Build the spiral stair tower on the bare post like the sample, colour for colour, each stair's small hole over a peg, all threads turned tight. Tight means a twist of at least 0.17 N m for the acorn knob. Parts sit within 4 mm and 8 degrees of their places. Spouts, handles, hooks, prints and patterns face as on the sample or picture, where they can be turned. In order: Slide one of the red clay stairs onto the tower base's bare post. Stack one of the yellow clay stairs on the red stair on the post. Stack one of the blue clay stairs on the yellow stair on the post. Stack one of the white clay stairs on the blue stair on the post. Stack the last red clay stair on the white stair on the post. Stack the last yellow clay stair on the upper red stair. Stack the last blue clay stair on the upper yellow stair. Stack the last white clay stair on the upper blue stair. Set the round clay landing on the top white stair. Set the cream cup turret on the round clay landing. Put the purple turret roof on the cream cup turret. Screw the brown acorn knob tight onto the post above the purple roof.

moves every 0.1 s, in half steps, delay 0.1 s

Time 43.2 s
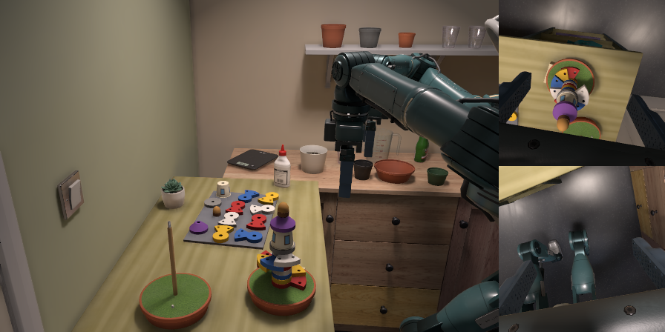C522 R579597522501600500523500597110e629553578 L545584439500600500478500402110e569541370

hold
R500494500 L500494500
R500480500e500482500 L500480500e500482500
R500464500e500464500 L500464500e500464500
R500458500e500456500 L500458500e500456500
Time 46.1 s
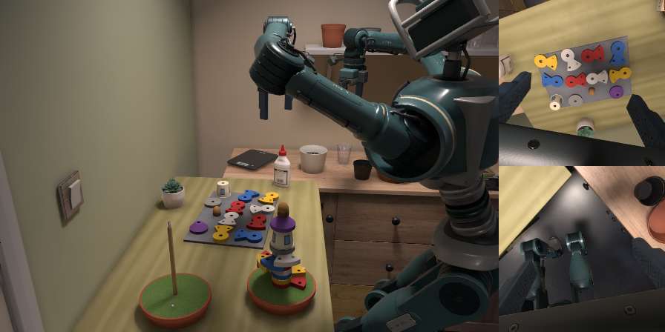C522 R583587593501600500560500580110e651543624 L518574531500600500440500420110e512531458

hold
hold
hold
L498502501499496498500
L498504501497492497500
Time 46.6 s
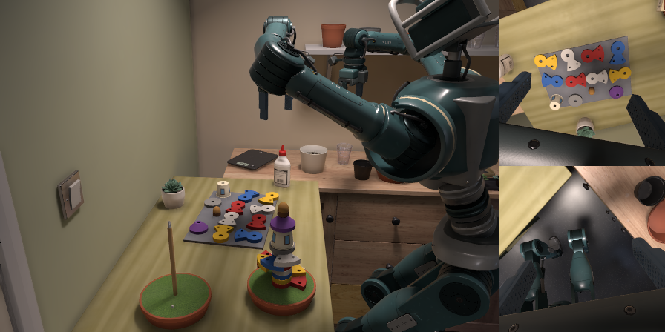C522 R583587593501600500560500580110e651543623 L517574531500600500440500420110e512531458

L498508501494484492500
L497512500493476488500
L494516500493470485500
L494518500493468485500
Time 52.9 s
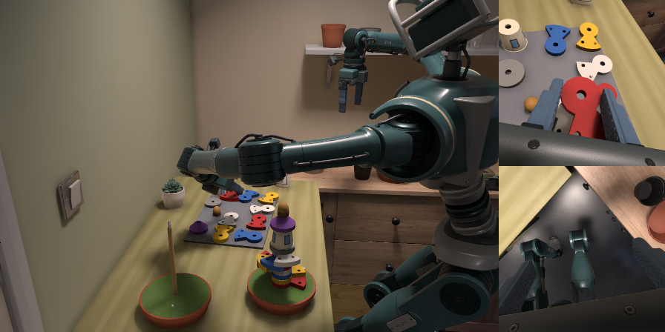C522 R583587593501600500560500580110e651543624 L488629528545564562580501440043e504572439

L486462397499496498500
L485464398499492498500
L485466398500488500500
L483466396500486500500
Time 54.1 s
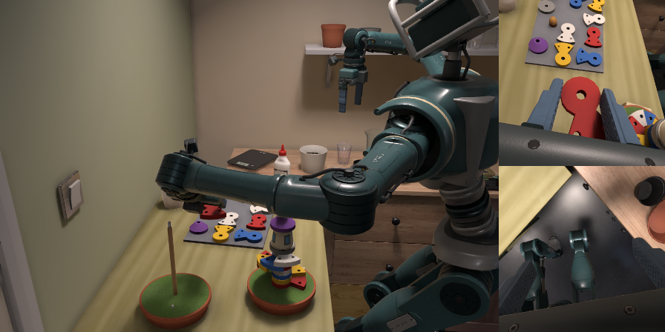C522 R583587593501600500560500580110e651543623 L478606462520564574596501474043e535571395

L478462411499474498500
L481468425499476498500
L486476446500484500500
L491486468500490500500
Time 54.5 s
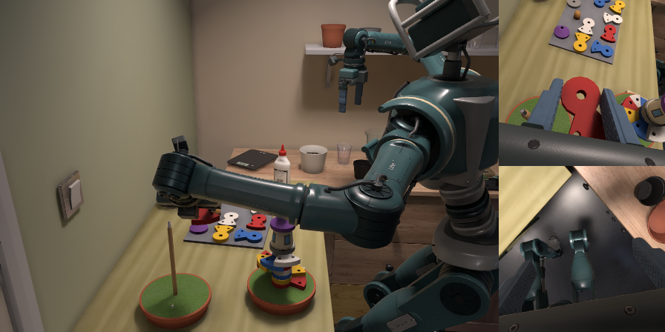C522 R583587593501600500560500580110e651544623 L473598444506564576600500492043e542574391

L497494487
L499498496
hold
hold
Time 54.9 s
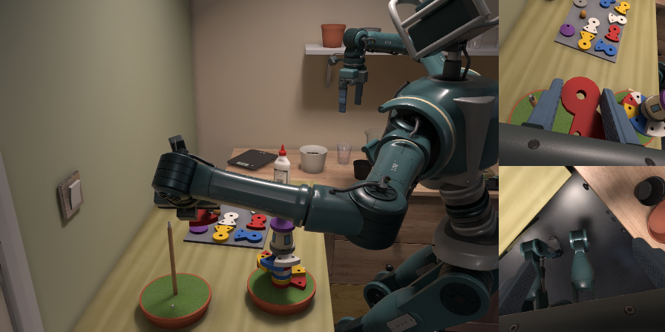C522 R583587593501600500560500580110e651543623 L473597441504564576600500495043e543574390

L486500502
L472502500
L454504502
L443508501
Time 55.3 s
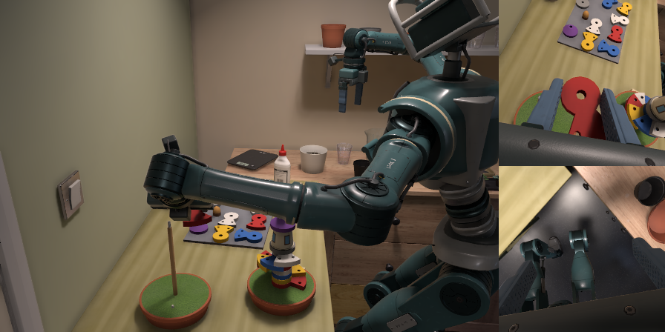C522 R583587593501600500560500580110e651543623 L469597441504564576600500495043e541573392

L443516501
L456522500
L476524499
L492526499501498502500
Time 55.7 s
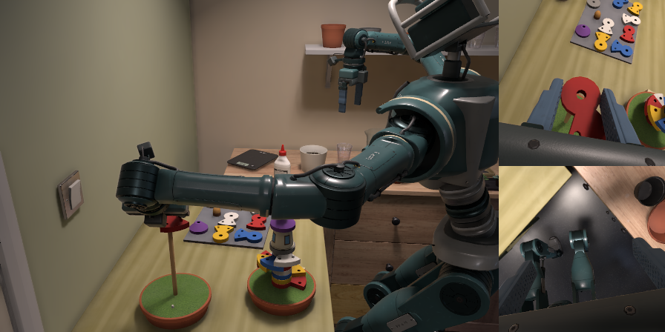C522 R583587593501600500560500580110e651543623 L458601441504564576600500494043e531570398

L499528498
L500530500
L500540500
L498554501
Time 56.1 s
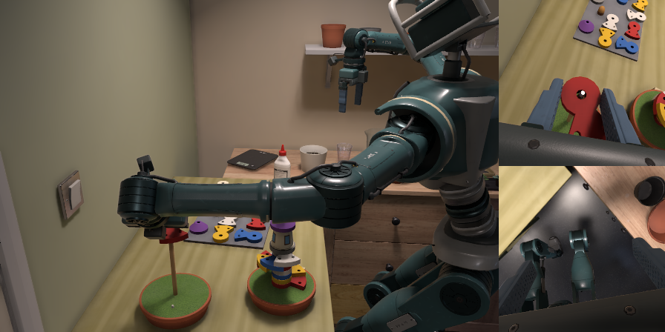C522 R583587593501600500560500580110e651543623 L458608441503564577600500495043e530570399

L498572501
L498586501
L500592500
L500592500
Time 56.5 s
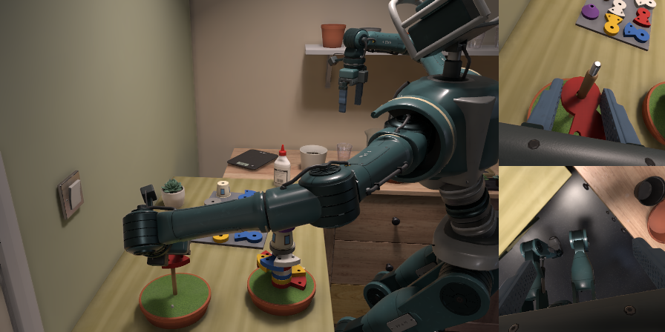C522 R583587593501600500560500580110e651544623 L458623441503564577600500495043e529571400

L500584500
L500574500
L500556500
L500540500
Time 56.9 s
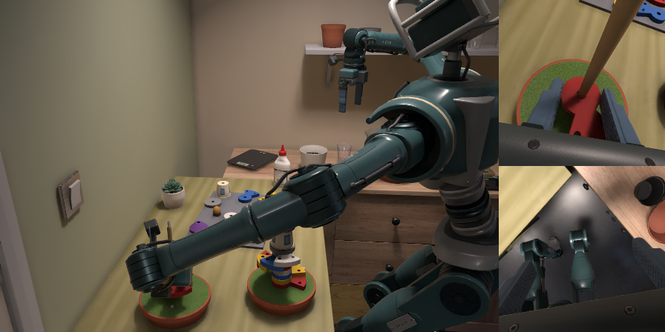C522 R583587593501600500560500580110e651544623 L458640441504564577600500495043e524573405

L500526500e488500513
L500520500
L499514498
L500514500
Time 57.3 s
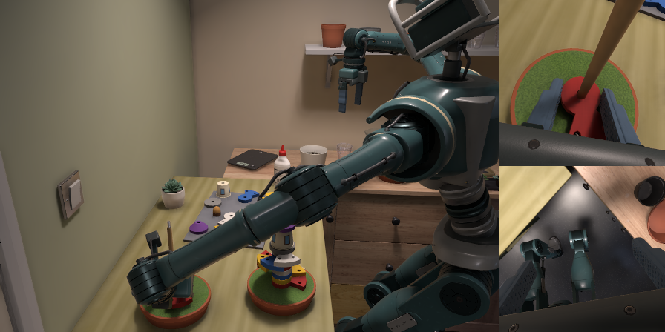C522 R583587593501600500560500580110e651543623 L458645441503564577600501495043e521575408

L500512500
L500510500
hold
L500510500500500500516
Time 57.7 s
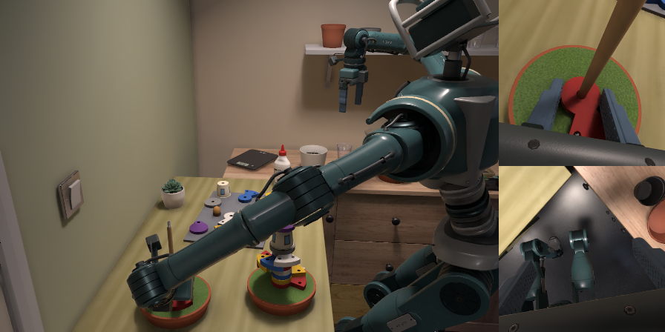C522 R583587593501600500560500580110e651543623 L458647441504564577600500495043e520576409

hold
hold
hold
hold
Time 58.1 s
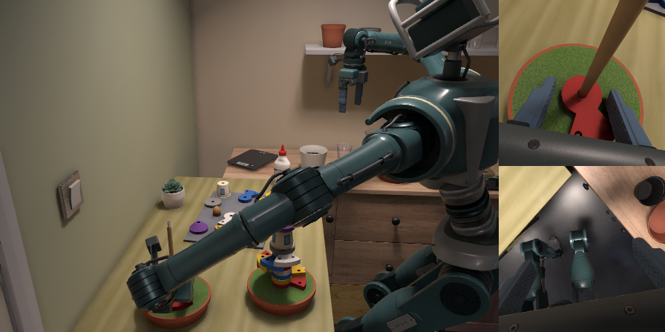C522 R583587593501600500560500580110e651544623 L458648441504564577600500495059e520576410

hold
L499490498
L496472498
L493442501498496501500
L494418505497494500500
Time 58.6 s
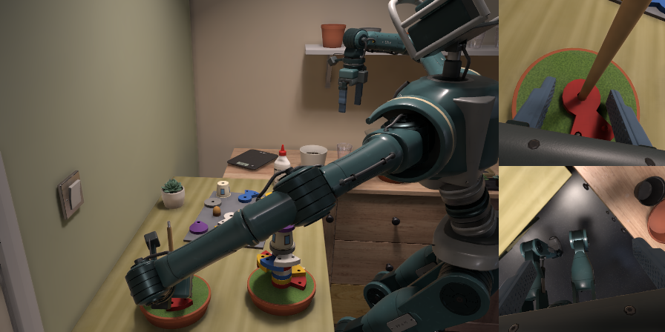C522 R583587593501600500560500580110e651543623 L457644441504564577600500495059e521575409

L497402515497492500500
L502398527497492500500
L510402543497490500500
L519414560497488500500
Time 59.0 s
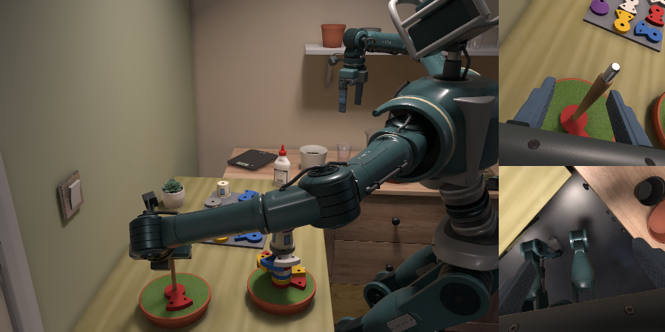C522 R583587593501600500560500580110e651543623 L457621447498566575600500503059e531571398

L525430576494486500500
L531446586494486500533
L536462593496484498500
L539476596496484498500
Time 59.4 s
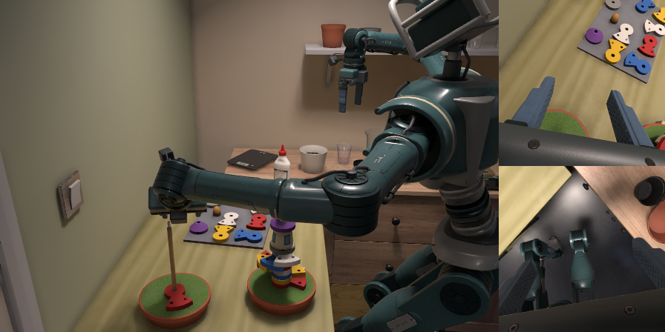C522 R583587593501600500560500580110e651543623 L462610462491569572599501512065e536571395

L541488599496486498500
L544498599496486498500
L545506600497484497500
L546512598497484497500
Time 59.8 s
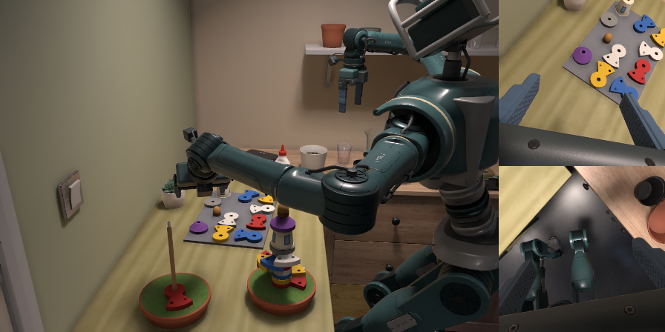C522 R583587593501600500560500580110e651543623 L470607483483572568597501523092e535570395

L544516596496486498500
L546520595496486498500
L546526595495484497500
Re500500500 L544530593495484497500e444490558
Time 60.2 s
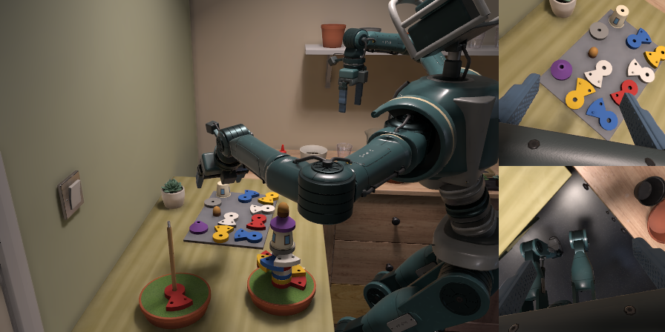C522 R583587593501600500560500580110e651543623 L480611503477574564594501533092e528570401

L545534590496484498500
L543532589496484498500
L546540589496484495500
L543540589497484497500
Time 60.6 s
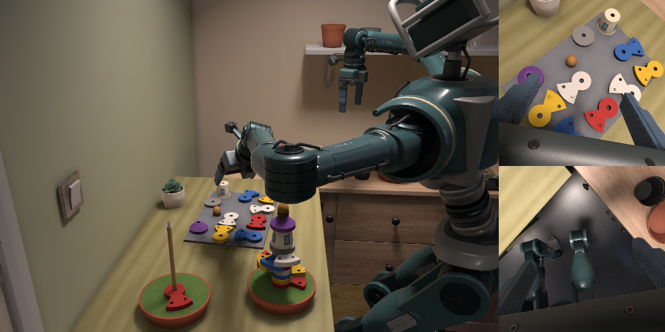C522 R583587593501600500560500580110e651543623 L489618523471576558590500544092e515568415

L545542588496484498500
L545544585495484497500e459508616
L547546584495484497500
L545548582496484498500
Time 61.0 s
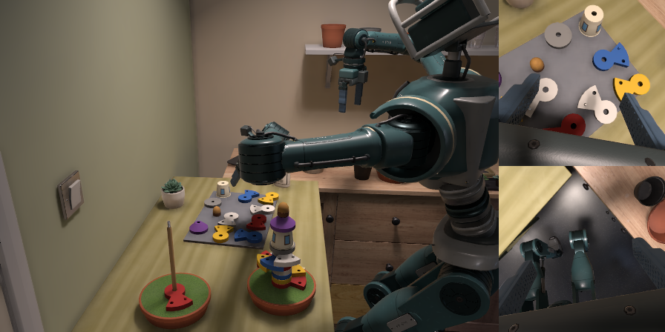C522 R583587593501600500560500580110e651543623 L498628542467579552584500554092e504570438

L548550582497484497500
L549550579496484495500
L546546571496484495500e509528604
L540538557497488497500e514522585
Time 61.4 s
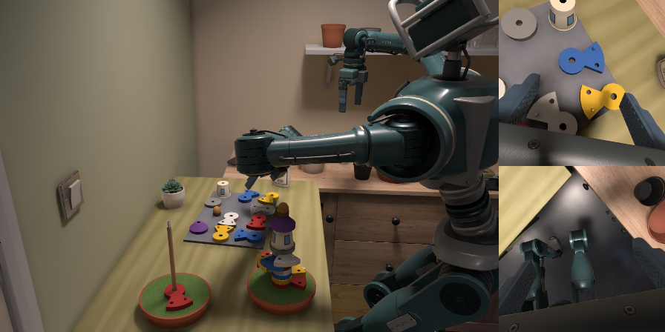C522 R583587593501600500560500580110e651543623 L509639561463582544576500565092e503578469

L529526538e514518557
L519516523500498500500
L509506511
hold
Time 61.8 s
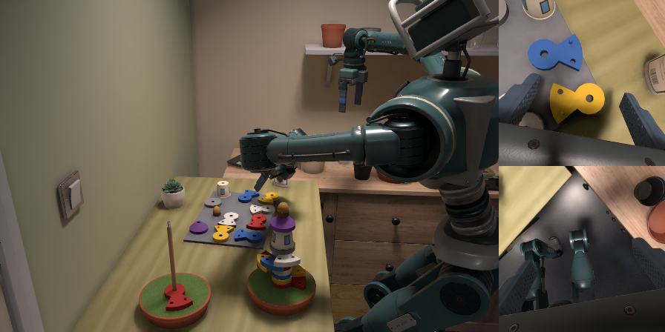C522 R583587593501600500560500580110e651543623 L514643567462582543574500567092e505581477

hold
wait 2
L498508501
L498520504
L498534504500498500500
